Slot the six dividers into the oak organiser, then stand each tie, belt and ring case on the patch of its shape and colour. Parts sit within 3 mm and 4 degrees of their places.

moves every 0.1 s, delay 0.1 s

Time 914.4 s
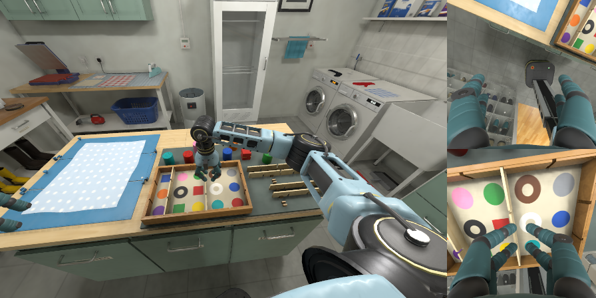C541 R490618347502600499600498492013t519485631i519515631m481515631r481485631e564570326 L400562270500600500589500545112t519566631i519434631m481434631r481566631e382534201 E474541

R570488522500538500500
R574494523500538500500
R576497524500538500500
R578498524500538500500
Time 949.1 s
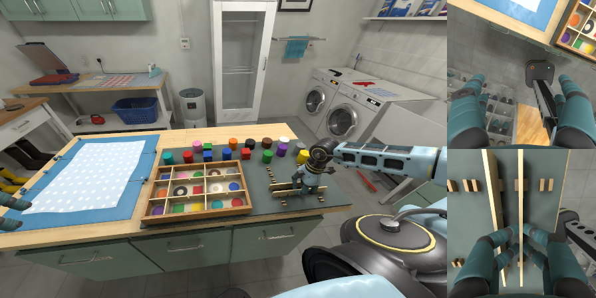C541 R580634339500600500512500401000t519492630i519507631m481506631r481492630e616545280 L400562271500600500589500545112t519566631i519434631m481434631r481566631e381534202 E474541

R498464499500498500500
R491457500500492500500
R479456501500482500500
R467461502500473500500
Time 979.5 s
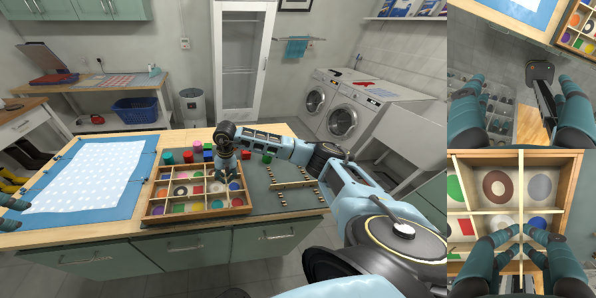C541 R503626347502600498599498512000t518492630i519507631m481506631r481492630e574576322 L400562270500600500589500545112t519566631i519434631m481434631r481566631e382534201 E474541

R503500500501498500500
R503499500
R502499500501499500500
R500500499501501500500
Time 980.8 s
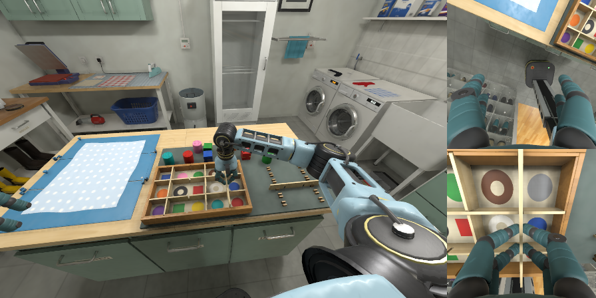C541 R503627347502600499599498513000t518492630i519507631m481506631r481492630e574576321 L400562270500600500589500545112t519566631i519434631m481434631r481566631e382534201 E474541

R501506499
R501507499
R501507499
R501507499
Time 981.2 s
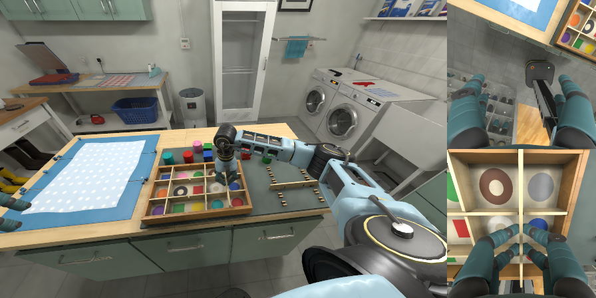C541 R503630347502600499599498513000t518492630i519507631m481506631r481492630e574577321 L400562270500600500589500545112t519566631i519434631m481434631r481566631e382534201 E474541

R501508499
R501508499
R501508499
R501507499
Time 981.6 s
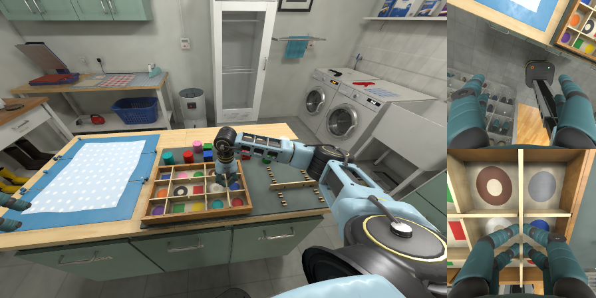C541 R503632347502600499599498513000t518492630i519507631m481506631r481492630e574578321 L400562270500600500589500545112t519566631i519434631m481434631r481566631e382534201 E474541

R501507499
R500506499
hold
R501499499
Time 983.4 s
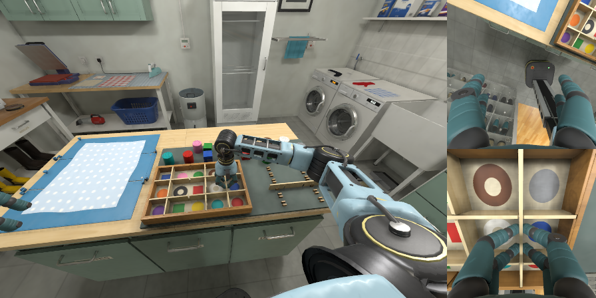C541 R503634347501600499599499513000t519492630i519507631m481506631r481492630e574578321 L400562270500600500589500545112t519566631i519434631m481434631r481566631e382534201 E474541

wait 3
R501502499500500499500
R501504499
hold
R501504499500500500500
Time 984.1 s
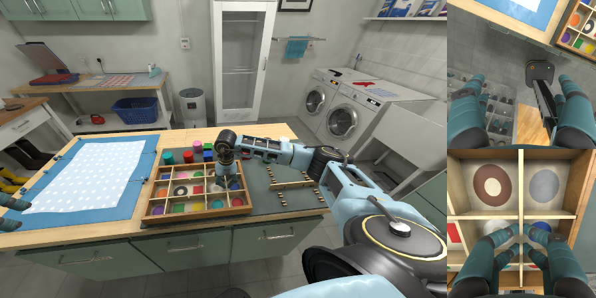C541 R503634347502600500599498513000t519492630i519507631m481506631r481492630e574578321 L400562270500600500589500545112t519566631i519434631m481434631r481566631e382534202 E474541

hold
hold
R501500500
hold
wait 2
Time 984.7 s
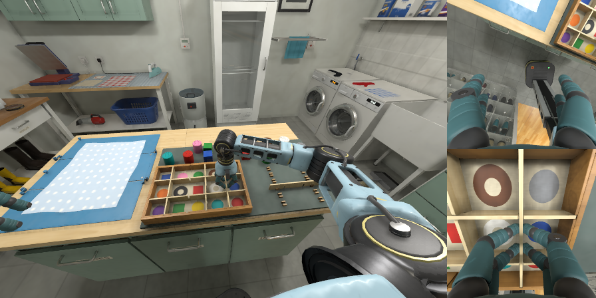C541 R503634347502600500599498513000t519492630i519507631m481506631r481492630e574578321 L400562270500600500589500545112t519566631i519434631m481434631r481566631e382534202 E474541

hold
R501500499
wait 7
Rt500517491i500473483m500472481r500528481
R501502499t500505498i500492496m500491496r500509496
R501503499t500499500i500501500m500501500r500499500
R501504499t500497500i500503500m500503500r500497500
Rt500495500i500506500m500506500r500495500
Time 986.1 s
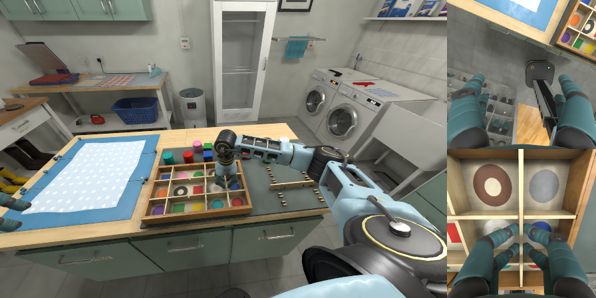C541 R503635347502600500599498513004t519489631i519509631m481509631r481489630e574578321 L400562270500600500589500545112t519566631i519434631m481434631r481566631e382534201 E474541

Rt500492500i500509500m500510500r500492500
Rr500492500
Rt500496501i500505500m500505500r500496501
R500497499
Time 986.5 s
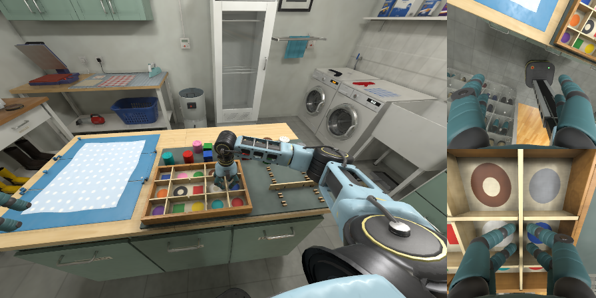C541 R503635347502600499599498513018t519483631i519517631m481517631r481482631e574579321 L400562270500600500589500545112t519566631i519434631m481434631r481566631e382534201 E474541

R500490499
R501480499
R503467499500503500500
R509459500500507500500
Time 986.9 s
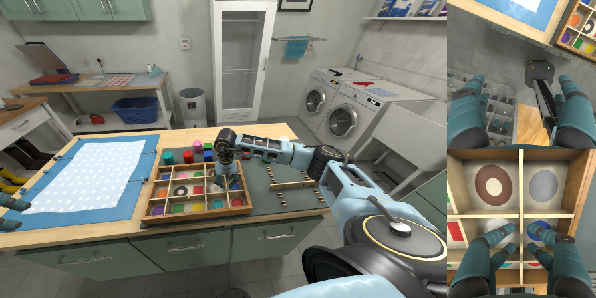C541 R503630347502600500599498512019t519483632i519517631m481517631r481483631e575577321 L400562270500600500589500545112t519566631i519434631m481434631r481566631e382534201 E474541

R519457499500516500500
R531461500500525500500
R542469500500531500500
R550478500500535501500
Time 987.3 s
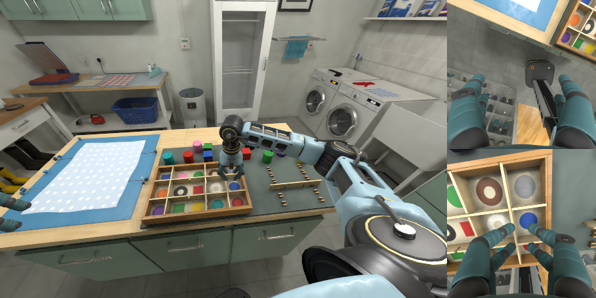C541 R511618347501600500600499491019t519483632i519517631m481517631r481483631e581572320 L400562270500600500589500545112t519566631i519434631m481434631r481566631e382534201 E474541

R554485499500536500500
R557490499500536500500
R559493500500536500500
R560496500500536500500
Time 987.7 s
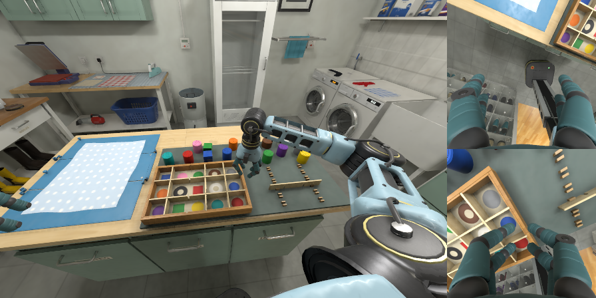C541 R528614347500600500589500454019t519483632i519517631m481517631r481483631e595567312 L400562270500600500589500545112t519566631i519434631m481434631r481566631e381534201 E474541

R562498500500536500500
R563499499500536500500
R564500499500536500500
R565501500500537500500
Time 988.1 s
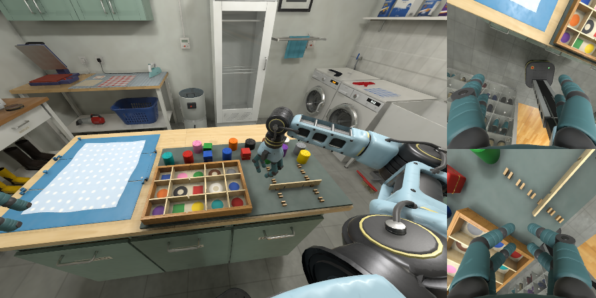C541 R547614348499600500564500423019t519483632i519517631m481517631r481483631e607559300 L400562270500600500589500545112t519566631i519434631m481434631r481566631e381534201 E474541

R566503500500536499500
R566505500500536499500
R563510499500533499500
R556515499501529500500
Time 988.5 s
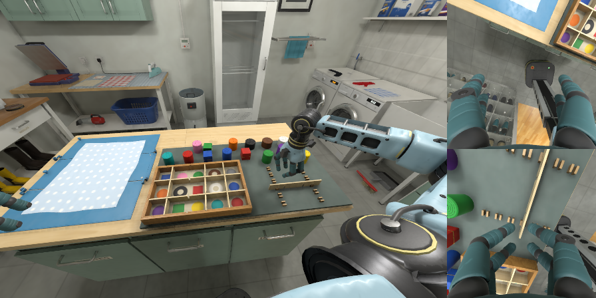C541 R567615348500600500530500405019t519483632i519517631m481517631r481483631e614549288 L400562271500600500589500545112t519566631i519434631m481434631r481566631e381534201 E474541

R543520499501521500500
R530521499
R517516499
R508509499500502499500
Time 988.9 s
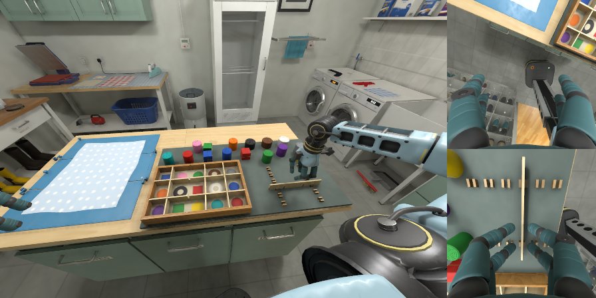C541 R578622348499600500513500401019t519483632i519517631m481517631r481483631e615546284 L400562271500600500589500545112t519566631i519434631m481434631r481566631e381534202 E474541

hold
hold
hold
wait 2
R499500499
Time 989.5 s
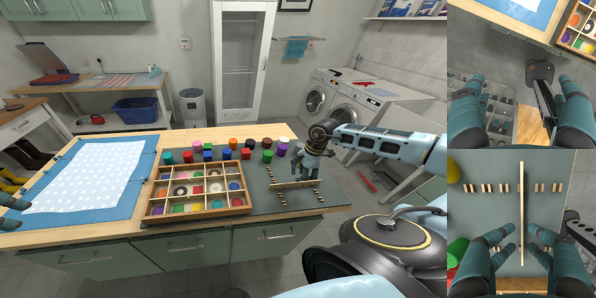C541 R579623348500600500512500401019t519483632i519517631m481517631r481483631e615546284 L400562271500600500589500545112t519566631i519434631m481434631r481566631e381534201 E474541

hold
hold
R499499499
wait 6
R501506498
R501513498
R501520497
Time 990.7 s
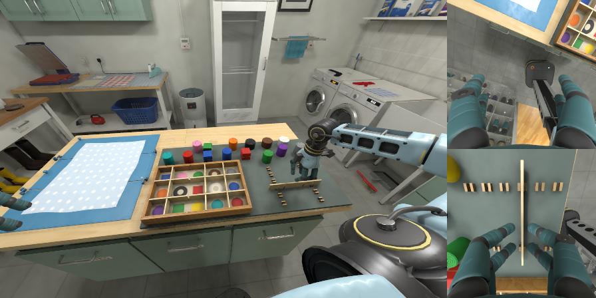C541 R579623348500600500512500401019t519483632i519517631m481517631r481483631e615546285 L400562271500600500589500545112t519566631i519434631m481434631r481566631e381534202 E474541

R501523498
R500523498
R500521499
R500517499
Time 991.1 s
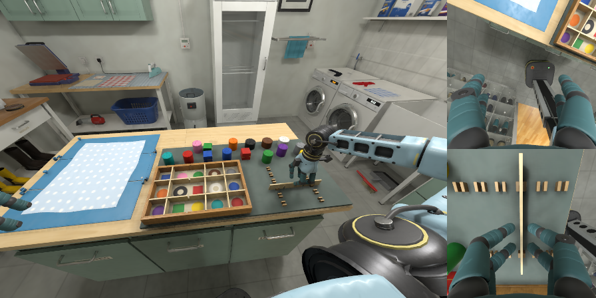C541 R579630348500600500512500401019t519483632i519517631m481517631r481483631e614548286 L400562271500600500589500545112t519566631i519434631m481434631r481566631e381534201 E474541

R500513499
R500508499
hold
hold
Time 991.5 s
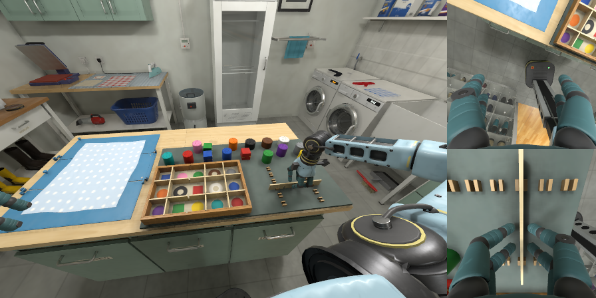C541 R579635348500600500512500401019t519483632i519517631m481517631r481483631e614549287 L400562271500600500589500545112t519566631i519434631m481434631r481566631e381534201 E474541

hold
hold
Rt500506500i500495500m500495500r500505500
hold
Rt500506500i500495500m500495500r500506500
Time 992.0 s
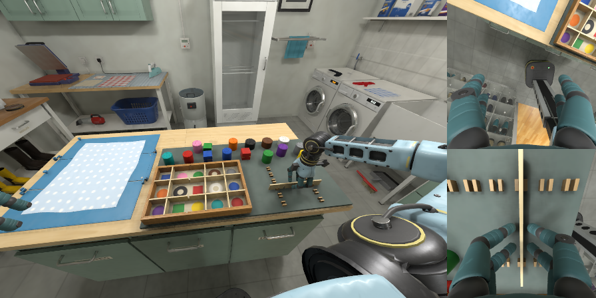C541 R579635348500600500512500401012t519487632i519515631m481514631r481485631e614549287 L400562271500600500589500545112t519566631i519434631m481434631r481566631e381534201 E474541

Rt500506500i500495500m500495500r500506500
Rt500506500i500495500m500495500r500506500
Rt500506500i500495500m500495500r500506500
Rt500502499i500495500m500495500r500506500
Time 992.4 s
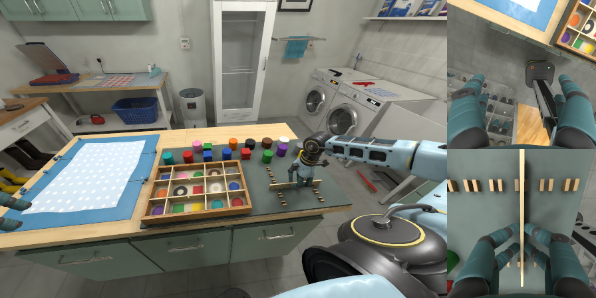C541 R579635348500600500512500401002t519492632i519510632m481510632r481491632e614549287 L400562271500600500589500545112t519566631i519434631m481434631r481566631e381534201 E474541

Rt500511495i500485493m500485493r500515493
Rt500520488i500471482m500471482r500528482
Rt500527481i500462470m500462470r500537469
R500495499i500463471r500536470
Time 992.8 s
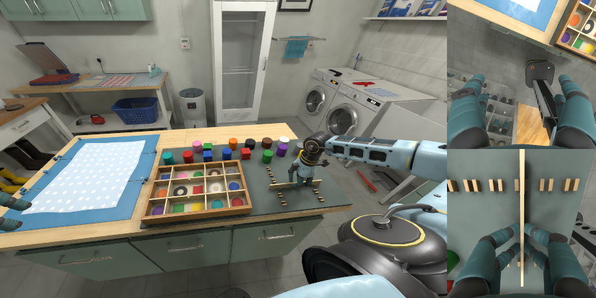C541 R579635348500600500512500401000t519494631i519508631m481508631r481494631e614549287 L400562271500600500589500545112t519566631i519434631m481434631r481566631e381534201 E474541

R500487499t500525483r500535471e502501496
R499474498i500464472r500535472
R497462498500498500500
R488455498500493500500
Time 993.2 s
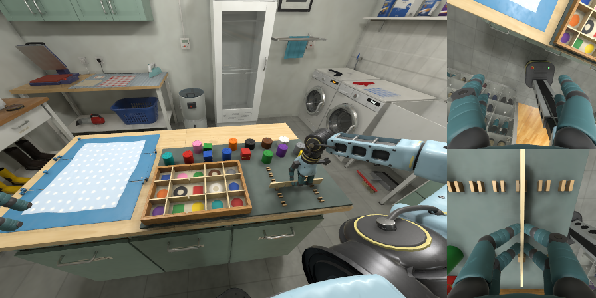C541 R579629348500600500512500401000t519494630i519508631m481508631r481494631e615548285 L400562271500600500589500545112t519566631i519434631m481434631r481566631e381534201 E474541

R473454498500484500500
R454459497500476500500
R437468497500468500500
R425478496500465500500
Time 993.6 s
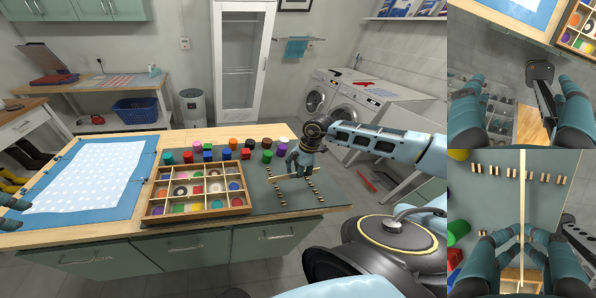C541 R567616348500600501533501406000t519494630i519508631m481508631r481494631e614549288 L400562271500600500589500545112t519566631i519434631m481434631r481566631e381534202 E474541

R417487496500463500500
R413493495500463500500
R412497495500464500500
R411498494500465501500
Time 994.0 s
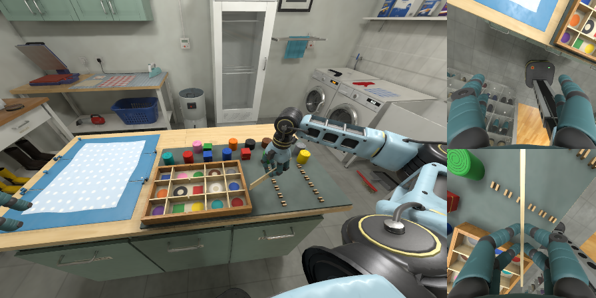C541 R538613346501600500571500429000t519494630i519508631m481508631r481494631e605561303 L400562271500600500589500545112t519566631i519434631m481434631r481566631e381534201 E474541

R411499494500466501500
R411499494500466501500
R411499494500466501500e426521541
R411499494500467501500t499524484i500464471
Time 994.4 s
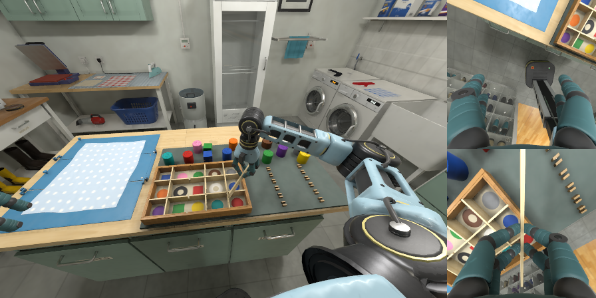C541 R514613345500600500589500455000t519494630i519508631m481508631r481494631e584572318 L400562270500600500589500545112t519566631i519434631m481434631r481566631e382534201 E474541

R411499495501468501500
R412501495501469501500
R414504495501469501500
R420509495501472501500
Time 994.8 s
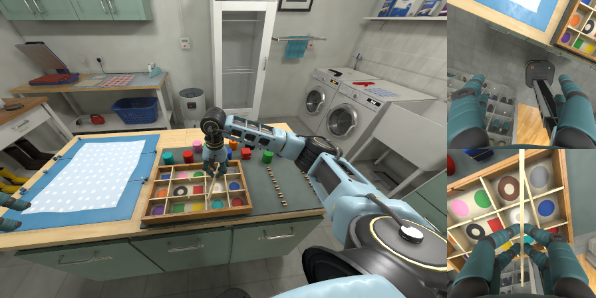C541 R487613344500600499599500488000t518494630i519508630m481508631r481494631e559573326 L400561270500600500589500545112t519566631i519434631m481434631r481566631e382534201 E474541

R430514495501476501500
R445519496501482501500
R463523497
R479522499
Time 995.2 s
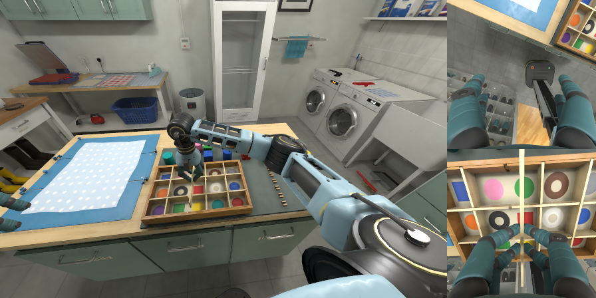C541 R467618342501600500599499511000t518494630i519508630m481508631r481494631e541573325 L400562270500600500589500545112t519566631i519434631m481434631r481566631e382534201 E474541

R491516500t500524485i500464472
hold
hold
hold
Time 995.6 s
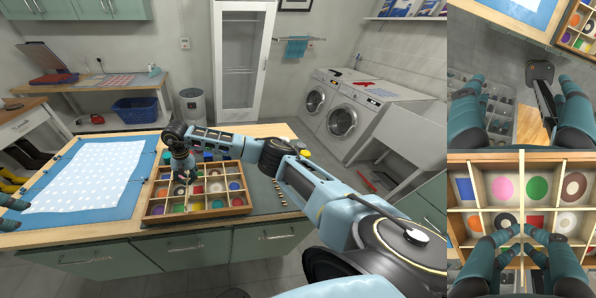C541 R464622342500600500599500512000t519494630i519508630m481508631r481494631e539575324 L400561270500600500589500545112t519566631i519434631m481434631r481566631e382534201 E474541

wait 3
R502499500
R503499500
hold
hold
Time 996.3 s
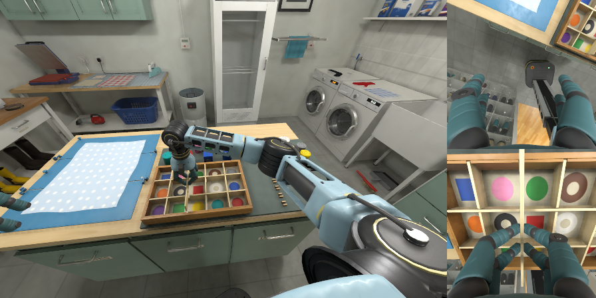C541 R465622342500600500599500512000t519494630i519508630m481508631r481494631e539575324 L400561270500600500589500545112t519566631i519434631m481434631r481566631e382534201 E474541

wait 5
R501501499499499499500
R500503498499499498500
R500505498498499497500
R500506498498499497500
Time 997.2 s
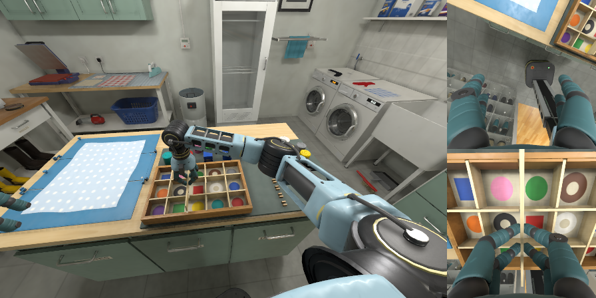C541 R465623342501600499599499512000t519494630i519508630m481508631r481494631e538575324 L400561270500600500589500545112t519566631i519434631m481434631r481566631e382534201 E474541

R501506500
R501505501t500524486m500463470r500536471
R501504502
R501503501501500501500
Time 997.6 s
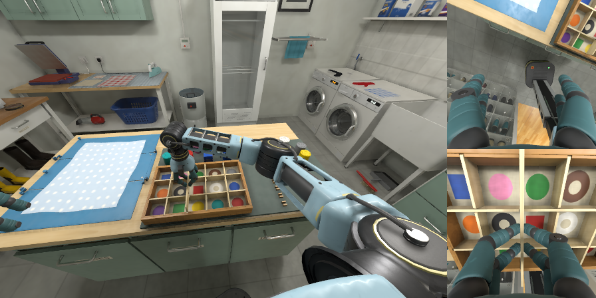C541 R464625342503600498599497513000t519494630i519508630m481508631r481494631e537575324 L400561270500600500589500545112t519566631i519434631m481434631r481566631e382534201 E474541

R501503500502500501500
R501505499
R501505499502500500500
R502504499502500500500
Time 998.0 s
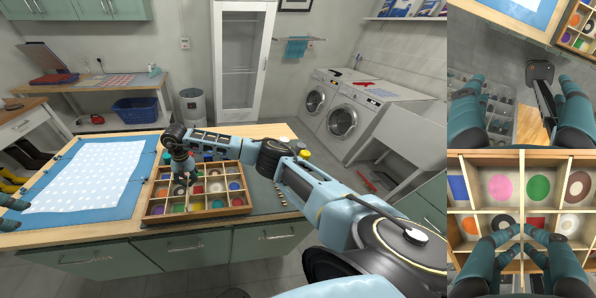C541 R464626343503600499599497513000t519494630i519508630m481508631r481494631e537576324 L400561270500600500589500545112t519566631i519434631m481434631r481566631e382534201 E474541

hold
hold
R502500500
hold
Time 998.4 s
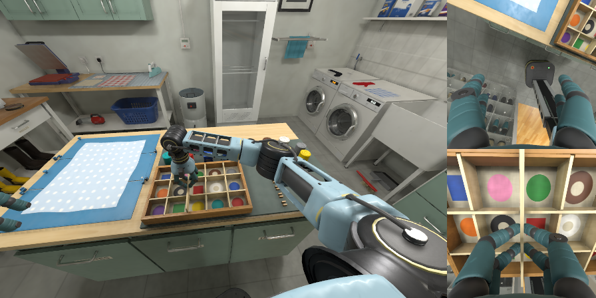C541 R464627342503600501599497513000t519494630i519508630m481508631r481493631e537576324 L400561270500600500589500545112t519566631i519434631m481434631r481566631e382534201 E474541

hold
R501501500
R501503500
R502505500
R502507500
R502507500
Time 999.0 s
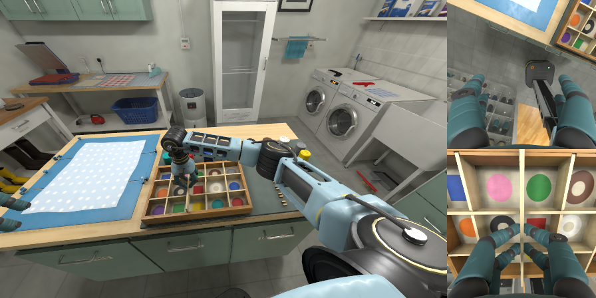C541 R464628342503600501599497513000t519494630i519508630m481508631r481493631e537576324 L400561270500600500589500545112t519566631i519434631m481434631r481566631e382534201 E474541

R502508500
R502508500
R502508500
R502508500
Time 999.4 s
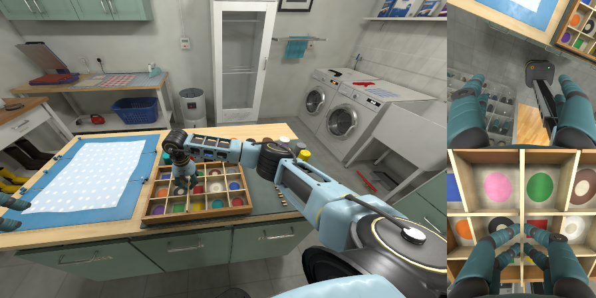C541 R464630342503600501599497513000t519494630i519508630m481508631r481493631e537577323 L400562270500600500589500545112t519566631i519434631m481434631r481566631e382534201 E474541

R502508500t500523487i500464471
R502508500
R501507500
R501505500
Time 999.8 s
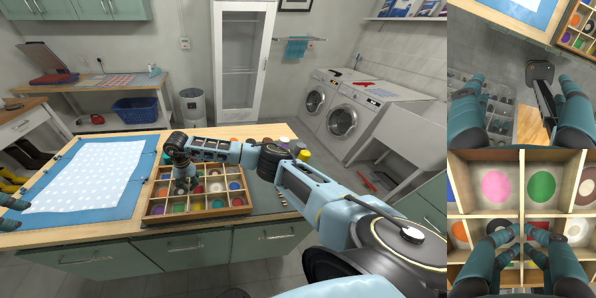C541 R465633342503600501599497513000t519493631i519508630m481507631r481493631e538578323 L400562270500600500589500545112t519566631i519434631m481434631r481566631e382534201 E474541

hold
hold
hold
R501502500499500500500
R501503500
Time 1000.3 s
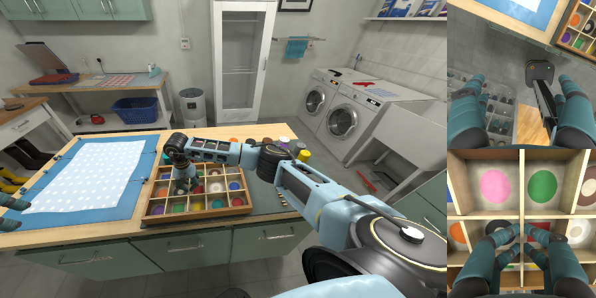C541 R464634343503600500599497513000t519493631i519508630m481507631r481493631e537578323 L400561270500600500589500545112t519566631i519434631m481434631r481566631e382534201 E474541

hold
hold
hold
R501500500
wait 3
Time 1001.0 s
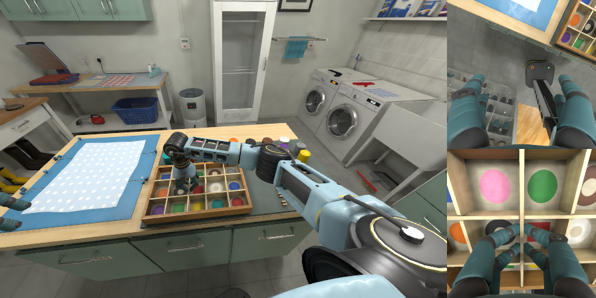C541 R464634343503600500599497513000t519493631i519508630m481507631r481493631e537578323 L400562270500600500589500545112t519566631i519434631m481434631r481566631e382534202 E474541

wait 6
Rr500537470
hold
Rt500519490i500469478m500469477r500531477
R501501500t500507497i500487494m500487493r500513493
R501502500t500499500i500501500m500501500r500499500
Rt500497500i500503500m500503500r500497500
Rt500495500i500504500m500504500r500495500
Rt500484500i500516500m500515500r500484500
Rt500474500i500526500m500526500r500474500
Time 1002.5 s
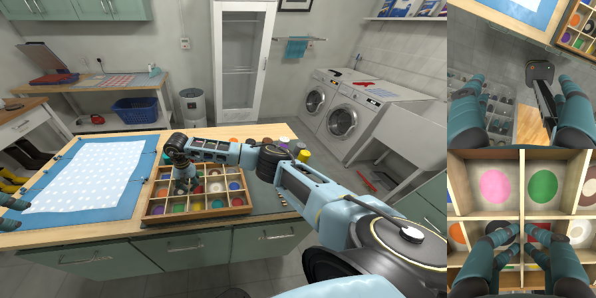C541 R464634343503600500599497513006t519489631i519512631m481511631r481489631e537579323 L400562270500600500589500545112t519566631i519434631m481434631r481566631e382534201 E474541

Rt500479500i500521500m500521500r500478500
R502499499i500512500r500486500
hold
R502499500r500499500
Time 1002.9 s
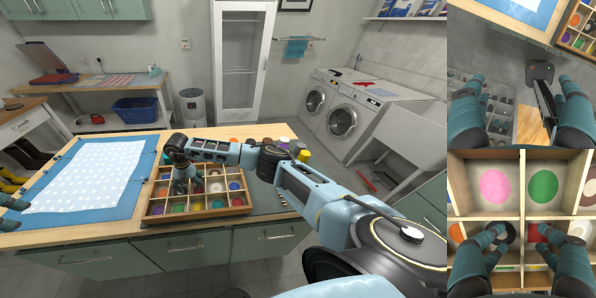C541 R464634342503600500599497513051t519466631i519533631m481533631r481467631e537579323 L400561270500600500589500545112t519566631i519434631m481434631r481566631e382534201 E474541

R501492500
R502482500
R506470505
R512461512
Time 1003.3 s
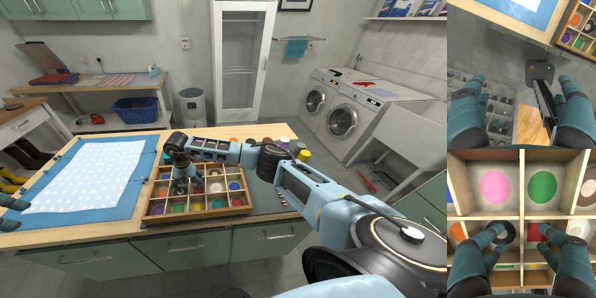C541 R464631343503600500599497513051t519466631i519533631m481534631r481466631e537577323 L400561270500600500589500545112t519566631i519434631m481434631r481566631e382534201 E474541

R524460526
R535465540500500501500
R546474553
R551482559
